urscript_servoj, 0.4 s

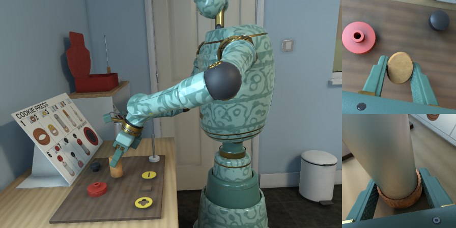R joints 27 10 -27 78 -126 60 -77, 533 -9 17, 35 82 -46, 92 -40 -2, 58. L joints 75 66 -92 111 -144 58 31, 511 314 83, 49 -10 -86, -20 -98 0, 33. Torso joints 351. Base. Camera 373 1099 431, -7 -97 -25, -99 9 -5
servoj([0.4641, 0.1808, -0.4646, 1.3597, -2.2058, 1.0471, -1.3503]) # right
rq_move(120) # right
servoj([1.3131, 1.1542, -1.6135, 1.9291, -2.5152, 1.0159, 0.5448]) # left
rq_move(178) # left
set_torso([0.351])
set_base([0.000, 0.000, 0.0000])

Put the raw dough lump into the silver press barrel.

servoj([0.4650, 0.1796, -0.4650, 1.3553, -2.2053, 1.0474, -1.3506]) # right
rq_move(143) # right
servoj([1.4443, 1.0283, -1.6255, 2.0312, -2.4840, 1.1641, 0.4733]) # left
rq_move(183) # left
set_base([0.000, 0.000, 0.0002])
